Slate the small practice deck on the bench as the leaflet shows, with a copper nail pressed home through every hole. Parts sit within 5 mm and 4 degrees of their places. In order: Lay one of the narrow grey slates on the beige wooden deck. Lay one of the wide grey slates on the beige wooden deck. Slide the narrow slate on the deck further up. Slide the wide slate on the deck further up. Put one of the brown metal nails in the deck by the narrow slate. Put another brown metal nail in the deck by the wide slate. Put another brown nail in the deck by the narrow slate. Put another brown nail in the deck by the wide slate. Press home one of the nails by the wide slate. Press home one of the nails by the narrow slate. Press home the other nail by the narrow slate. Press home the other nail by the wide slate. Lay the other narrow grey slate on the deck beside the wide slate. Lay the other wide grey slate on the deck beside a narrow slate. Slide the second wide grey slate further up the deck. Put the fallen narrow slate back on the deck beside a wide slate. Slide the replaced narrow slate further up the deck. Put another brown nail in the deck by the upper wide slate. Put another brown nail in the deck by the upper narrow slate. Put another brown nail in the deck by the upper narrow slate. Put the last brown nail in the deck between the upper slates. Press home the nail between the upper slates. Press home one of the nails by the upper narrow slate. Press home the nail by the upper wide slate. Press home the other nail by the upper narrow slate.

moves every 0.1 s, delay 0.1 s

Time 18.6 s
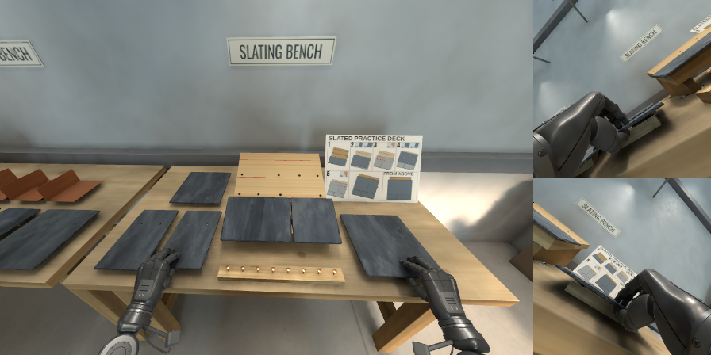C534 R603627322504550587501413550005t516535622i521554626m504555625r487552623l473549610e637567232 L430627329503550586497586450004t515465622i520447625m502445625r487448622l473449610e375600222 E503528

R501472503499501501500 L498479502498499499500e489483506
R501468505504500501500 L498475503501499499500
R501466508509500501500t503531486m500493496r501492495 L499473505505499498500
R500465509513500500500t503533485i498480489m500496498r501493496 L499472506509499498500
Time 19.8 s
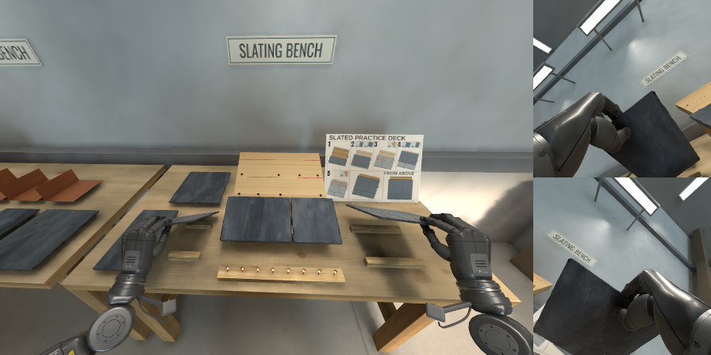C534 R601581328503517598500402517000t515533623i521548624m505548623r489547620l473550609e638559221 L430591335504521598499598479000t517464622i521449625m506450623r488453620l473450609e373596227 E503528

R483448500506499498500 L506462501507501500500
R480449500506498498500 L510458502507501501500e500499513
R471456503506498498500 L514458502506501501500t501471486m499506496l502501499e502502517
R461466506505498498500m499498499 L518460503506502502500e505507520
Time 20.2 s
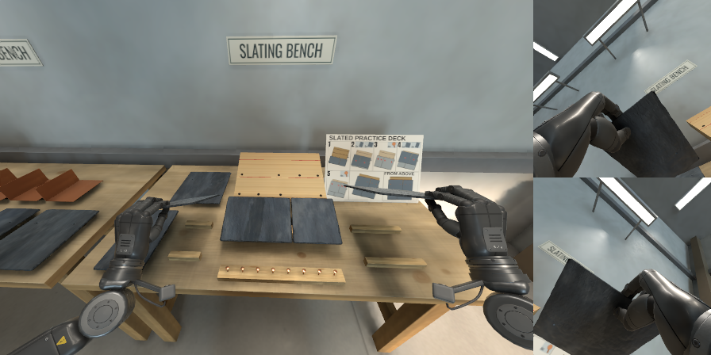C534 R592561329502512599496401512000t515533623i521548624m505548623r488547620l473550609e638557219 L434575337505514599497599486000t516464622i521449624m505450623r488453620l473450609e372596232 E503528

R452480510504498498500 L525467504505502502500e512516524
R447491511e496508553 L533475504505502502500e519524529
R445496511503499498500e491507562 L541484503504502502500e526530532
R445497511503498498500 L544492502502502502500e531531531
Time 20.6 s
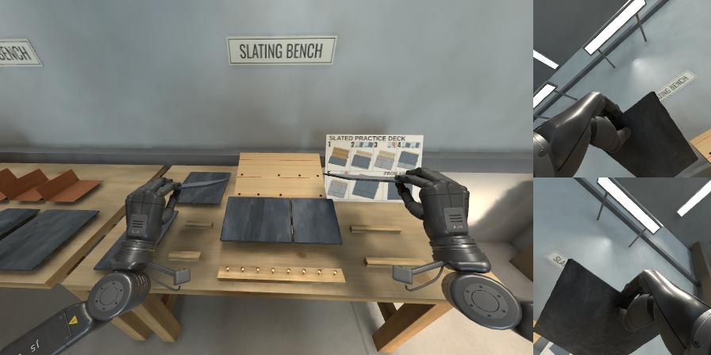C534 R571556334500511599493401511000t515533623i521548624m504548623r488547620l473550609e636560239 L448565338507510599493599490000t516464622i521449624m504451623r488453620l474450608e380604244 E503528

R446497510503498498500 L545496499502502502500e533529529
R445497509502498498500 L545497497502503502500e535526527
R447498508502499498500t503534484i498481490m501499499r500497498l502497498 L543498496e534523524
R448497507503499498500 L540498494502502502500t500472487m501505497l500501500e533518520
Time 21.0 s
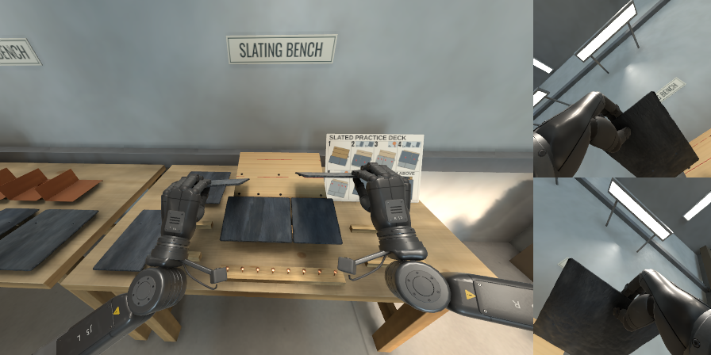C534 R548557338498511599490401511000t515533623i521548624m504548623r488547620l473549609e626563264 L467564338509511599490599490000t516464622i521449624m504451623r488453620l474450609e394615256 E503528

R457497505 L531498494e526513514
R468497503503499499500 L522498495502502501500
R483497500 L512497497
R494497498502499500500
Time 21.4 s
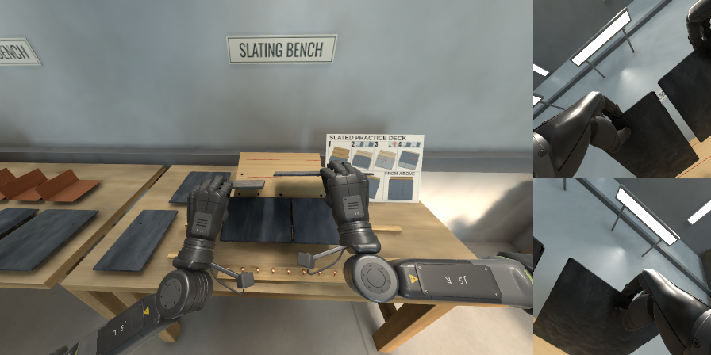C534 R534557340497511599489401510001t515533623i521548624m505549623r487547620l473550609e617566276 L477564337511510599488599491000t516464622i521449624m505450623r488453620l473450609e402619260 E503528

R500497498 Li498521488l501502499
L500498498
hold
R500502499 L499503499
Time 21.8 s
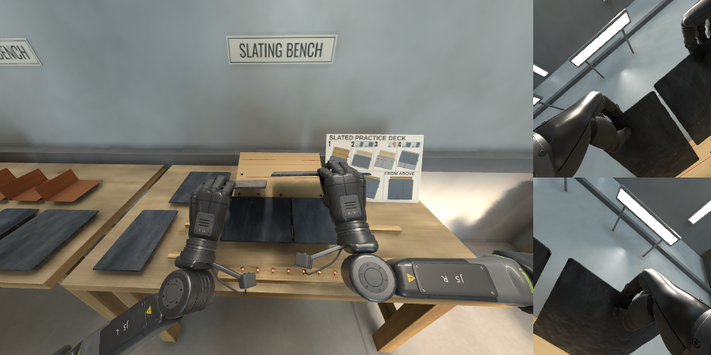C534 R534557340497511599489401511001t515533623i521548624m505549623r487547620l473550609e616566277 L477564337511510599488599491000t516464622i521449624m505450623r488453620l473450609e403619261 E503528

R499509499 L499508499
R499514498 L499512499
R500515497 L500512498
R500516493503500501500m499500500r501497499e498510500 L500513496
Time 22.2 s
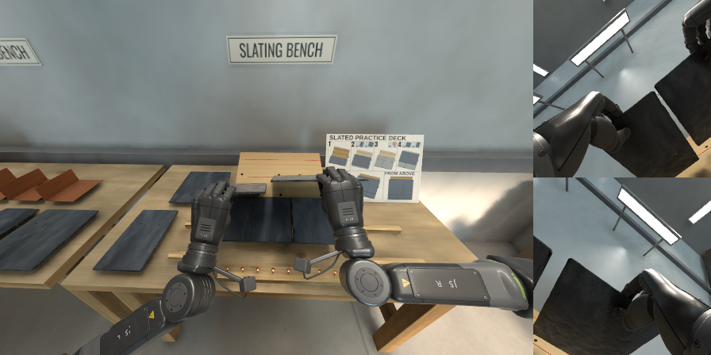C534 R534562340497511599489401511001t515533623i521548624m505549623r487547620l473550609e616568277 L477569337511510599488599491000t516464622i521449624m505450623r488453620l473450609e402620258 E503528

R500519488502501502500e496513501 L500515494501500499500
R498524484502501503500e494519501 L500519491501499498500
R498528482502502503500e492523500 L499525489500498497500t499472488m500504498l502502499
R498531482502503503500e491524501 L499529489499498497500
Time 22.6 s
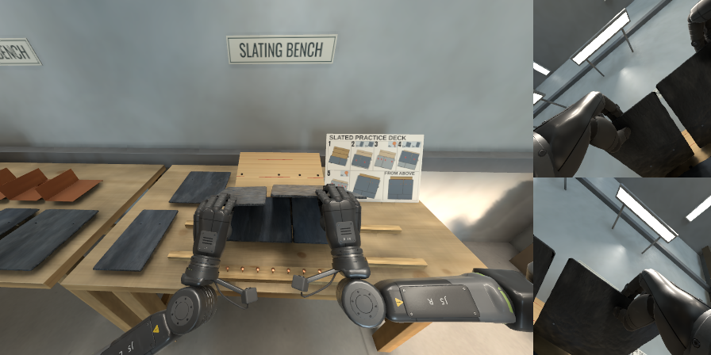C534 R534572336497511599492401511001t515533623i521548625m504549623r488547620l473549609e615574277 L477577334511510599490599491000t516464622i521449624m505450623r488453620l473450609e402623252 E503528

R498533484501503503500 L499531490499498497500
R498534487500503503500t502532485m501499500r501496498 L500532492499498497500e502506485
R499535489500503504500 L500533494499497497500t500471487i498519490e503504487
R500535492499502503500e492530489 L500532496498497497500t500471486l499500500e504504489
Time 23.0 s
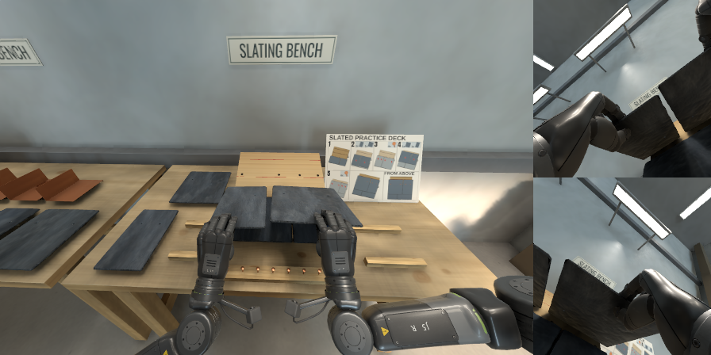C534 R533586330501511599497401511000t515534623i521548624m504549623r488548620l473548608e611585277 L477590331508511599494599489000t515465623i521451624m505451623r488452620l475451608e403625244 E503528

R500534495498502502500 L500532497498498496500t500470486i498517491l498498501
R500533498497501502500t503533484i498483491e495526487 L500532499498498497500
R499531500497501501500t503534483m500498499l499502501e495522487 L500530501497498498500
R500530501497500500500 L500525502497499499500t501469485m500503498
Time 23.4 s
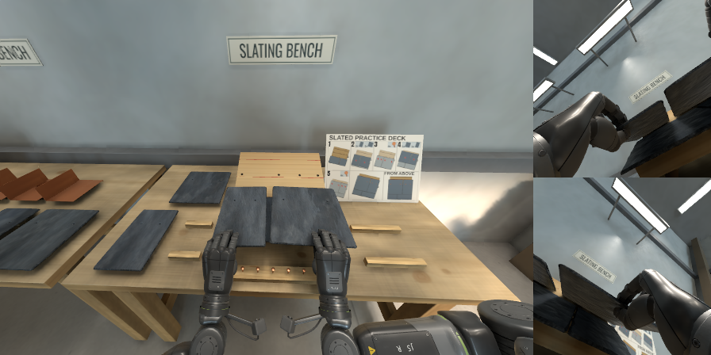C534 R533601328503514599501401514000t515533623i521547624m505549623r488547620l475547608e608596272 L477604330505513599498599487000t515466623i521452623m505451623r488452620l473450609e405627240 E503528

R500526502497500500500 L500520502497499499500
R500522502497500500500 L500517503496500500500
R500517502496500500500 L500513503496500500500
R500515503495500500500 L500512503496500500500
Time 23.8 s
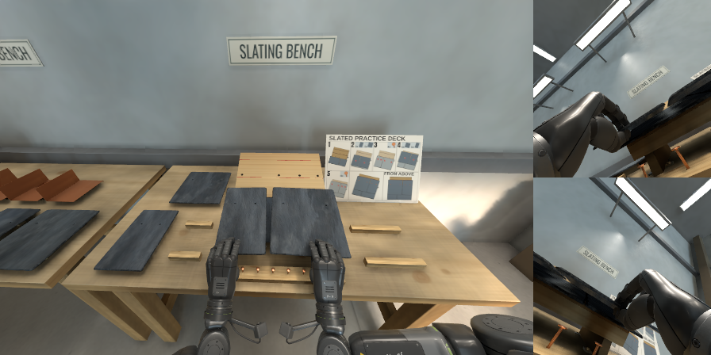C534 R534612329503515599501401515001t515533623i521548624m505550624r488548620l473549609e606602270 L477612331505516599499599484001t515467623i521452623m505450623r488452620l473450609e406628239 E503528

R500514504494500500500 L500513504495500500500
R500511504 L500510504
hold
hold
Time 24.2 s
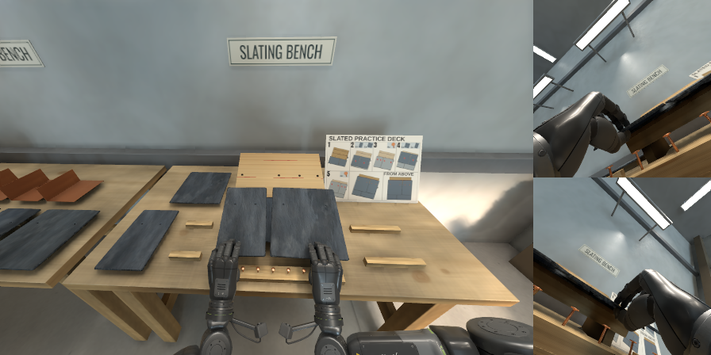C534 R534616330504515599500401515003t515533623i521549625m505551624r488549620l473549609e604604269 L477615332504515599498599485002t514467623i521451624m505449623r488451621l473450609e407629240 E503528

hold
R500504502t502522492i499488495m500497499r500497498 L501505502494500499500t501479492i499510495m500503499r500504498
R499505503493500501500t500504499i500498499m500499500r500499500 L501505503t500496499i500502499m500501500r500501500
R499505503t500499500i499501500m500501500r500501500l500501500 L500506503t500501500i500499500m500499500r500499500l500499500
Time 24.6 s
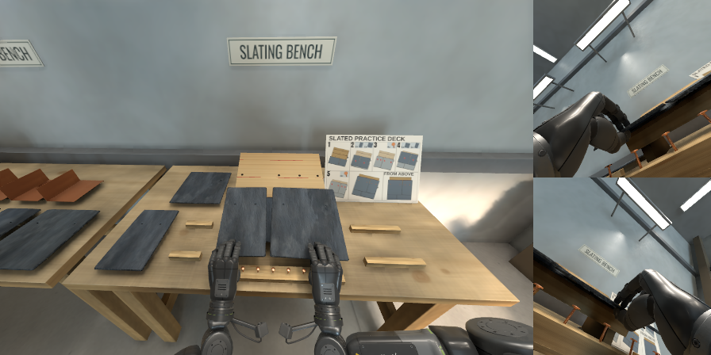C534 R534616330504515599500401515004t515532623i523550625m505552624r488549620l473549609e604604269 L477616332504515599499599485003t514468623i522451623m505449623r488451621l473450609e407629240 E503528

R499503502t499500500i499501500m500502500r500502500l500502500 L500504502i500498500m500498500r500498500l500498500
R500503503t500501499i499501499r500502500l500503500 L499502502t500498499i500498500m500498500r500498500l500497500
R501503503497500500500t500500499i499501499m500502499r500502500l500503500e500497503 L500502502t500500499i500498500m500497500r500497500l500497500
R501503503t500494500i500510499m500510500r500509500l500510500 Lt500505500i500489501m500489501r499488501l500491500
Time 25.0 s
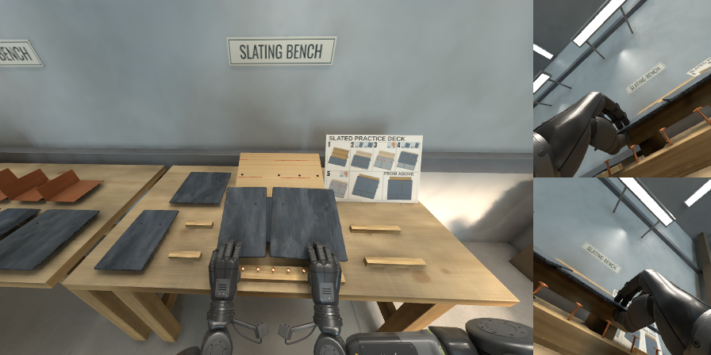C534 R533618330504519598501402519011t515529623i522555626m505555624r488552621l473552609e604604270 L477618332504519598499598481010t515471623i522447624m505446623r488448621l473447609e407629239 E503528

R501503501t500488501i500520500m500512500r500520500l499515501 L500502502t500511501i500481501m500487501r500482500l500482500
R500504492t500492501i499519498m500516500r500521500l499517501 L499503494t500508501i500480500m500486502r501486500l500483500
R499504481t500497501i499511499m500509501r500512500e502509488 L499504484t500503501i499491500r500490500l500488500
R499500476t500502501i499500500r500502501l500507500e504512483 L499505479t501498500i499499500m499496501r500496500
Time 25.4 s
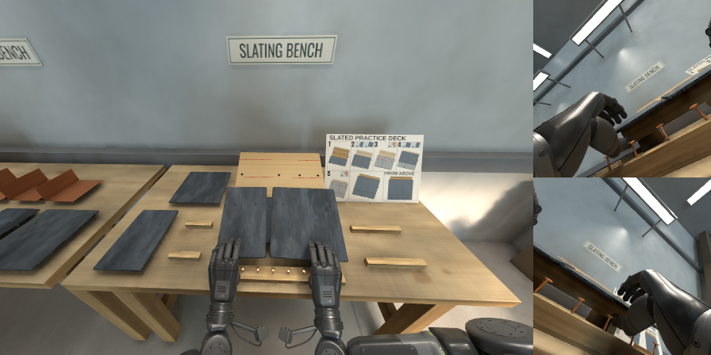C534 R533620327504521598501402521036t515520624i521573624m504569624r487572621l472568610e604604268 L477619330504521598499598479035t514480624i522428625m505432625r488432621l473430609e407629237 E503528

R500493479t500503500m500500501 L500503480i499503501
R500480488497500500500t500503500i500497501 L500492486t500498500
R500471498493500501500r500499500 L500479493499500500500
R500476506487500502500 L500475500495500501500
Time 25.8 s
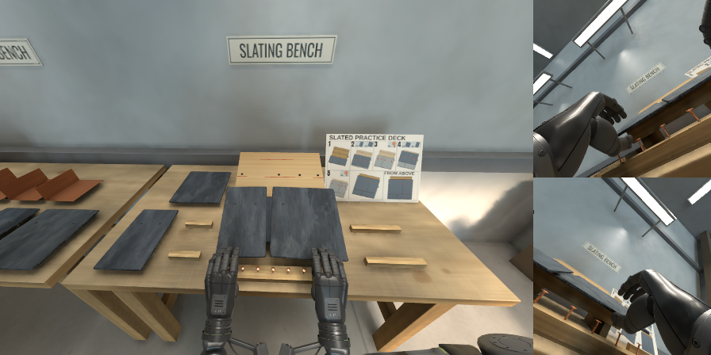C534 R533614320504524597501403524033t515523624i521571625m504571625r487571622l472572610e607606264 L477617323504520598499598480033t515477624i521430626m504430625r488429621l473427609e405628233 E503528

R500488511483500502500 L500477503491501502500
R499494513482499502500e505486508 L501485507488503502500
R500496514481499502500 L501493510486504502500
R500497514480499502500 L501496512485503502500e497497513
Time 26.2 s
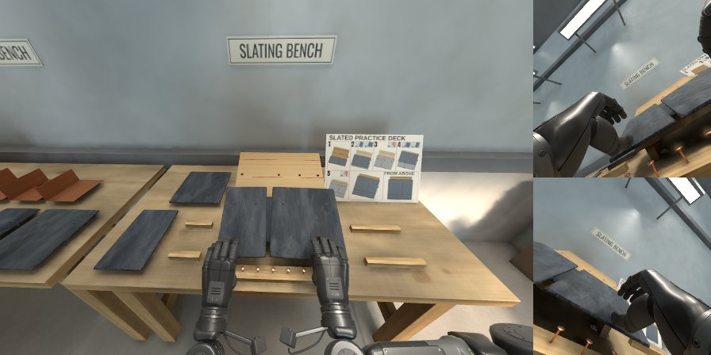C534 R533610325502546589503411546032t515524624i521571625m504571625r488571622l472572610e610602266 L477610325506535594496594466032t515477624i521430626m504430625r488429621l473427609e405628233 E503528

R500498512481499502500 L501498511486503502500e498497517
R500497510481499502500 L502498511486504502500
R500497509480500502500 L502498511485504503500
R500498507480500502500 L501497510485504503500
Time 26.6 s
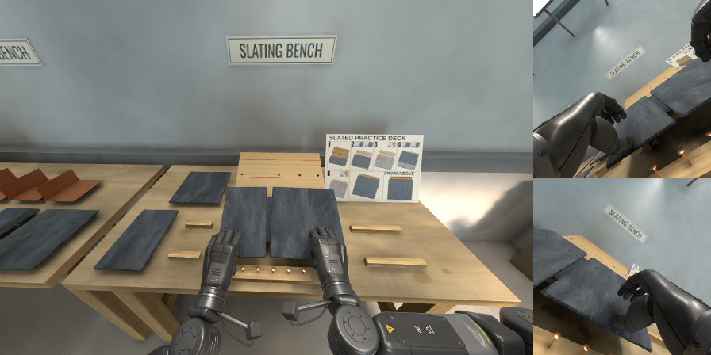C534 R533610329499570572505428570032t515524624i521571625m504571625r488571622l472572610e611596269 L478610329509554584491584447032t515477624i521430626m504430625r488429621l473427609e403627239 E503528

R499499505480499502500e501484511 L501498509485505504500
R499498502481499502500e501483511 L501499507486506504500
R499498500481499502500 L501499506488507505500
R499498497480499502500 L501499504489509505500
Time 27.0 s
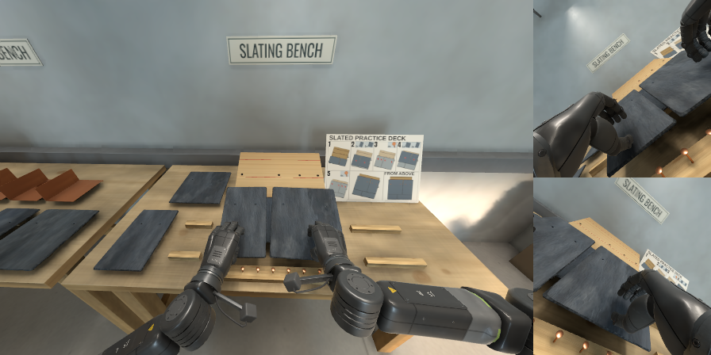C534 R533611330496589546506454589032t515524624i521571625m504571625r488571622l472572610e611588274 L479611332511572569480569431032t515477624i521430626m504430625r488429621l473427609e400621252 E503528

R499498495480499502500 L501498503489510506500
R499499494481497501500 L501499501490510506500
R499499493482494501500 L501499499492511506500
R499499491483491500500 L500498498494513506500
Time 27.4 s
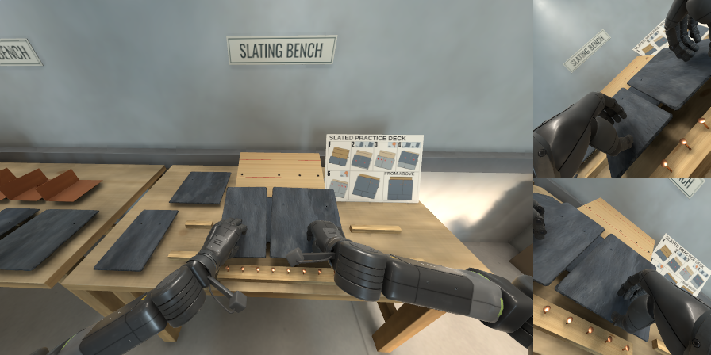C534 R532611327494597523504477597032t515524624i521571625m504571625r488571622l472572610e611585276 L479611333514581557466558426032t515477624i521430626m504430625r488429621l473427609e396615259 E503528

R499499490485488499500e506486500 L500498497495513506500
R499499490490485498500e508487497 L500499495495513506500
R499499490494483498500 L500499494496513507500
R499500489497481498500 L500498494496513507500
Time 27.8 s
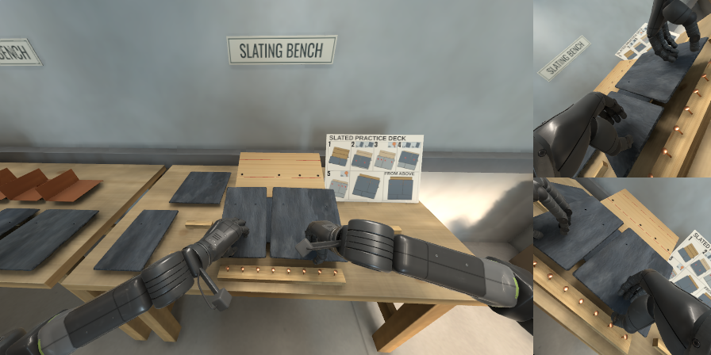C534 R532611323493600503485496599032t515524624i521571625m504571625r488571622l472572610e614580276 L479611331516586548447548431032t515477624i521430626m504430625r488429621l473427609e389605264 E503528

R499499489499481497500 L500498493496514506500
R499499490501481498500 L500498493496514506500
R499499491502481498500 L500499492497513506500
R499500493503481498500 L500499492497513506500
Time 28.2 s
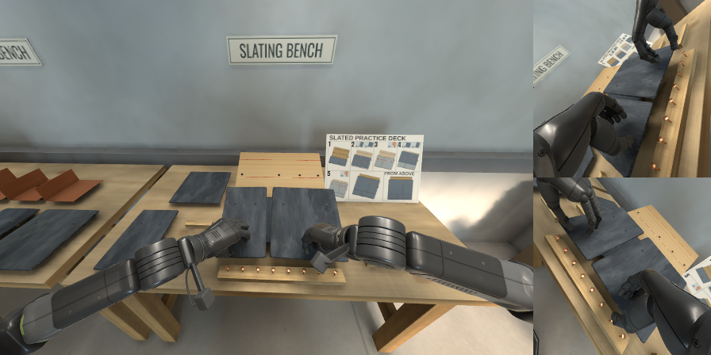C534 R531611318497600501455498589032t515524624i521571625m504571625r488571622l472572610e619577272 L479611328516590540428538442032t515477624i521430626m504430625r488429621l473427609e383594267 E503528

R499500494503481498500 L500499492496514506500
R500500495502480498500 L501499492496514507500
R500499496502481498500 L501499492496513507500
R499499497502481498500 L500499492496513506500
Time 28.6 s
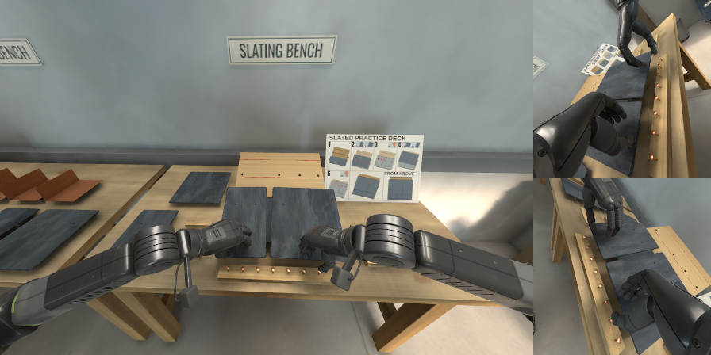C534 R531611316499600504434497575032t515524624i521571625m504571625r488571622l472572610e621576269 L479611325514594533416528455032t515477624i521430626m504430625r488429621l473427609e381589269 E503528

R499499497503481498500 L500499492496513506500
R499499498503481499500 L501499493496514507500
R500499498502481499500e502494499 L501499492496514507500
R500499499502480498500 L501498492497513506500
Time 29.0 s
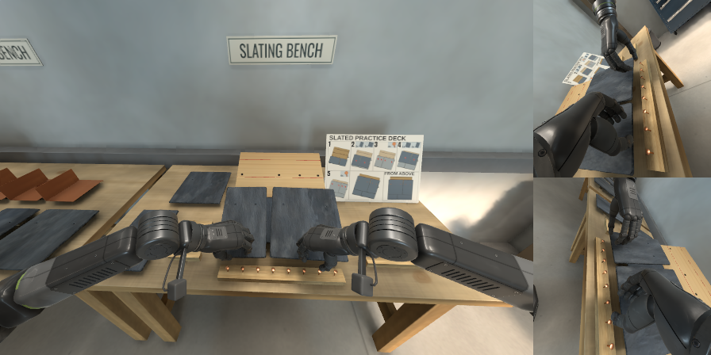C534 R531611316500600508416496553032t515524624i521571625m504571625r488571622l472572610e622575268 L480611322510596525406518471032t515477624i521430626m504430625r488429621l473427609e382584273 E503528

R500500499503481498500 L501499493497513506500
R499500498503481498500 L501499493496513507500
R500499499502481498500 L501499494496513506500
R500499499502482498500 L500499495497512506500
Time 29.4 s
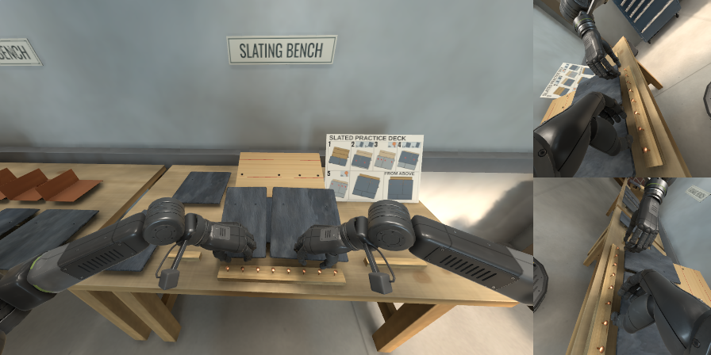C534 R531611316501599511404497527032t515524624i521571625m504571625r488571622l472572610e622573269 L480611319505598518401507489032t515477624i521430626m504430625r488429621l473427609e384582278 E503528

R499499499502484498500 L500499497497510505500
R500499499502487498500 L500499498498507504500
R500499499501491499500 L501499498499505502500
hold
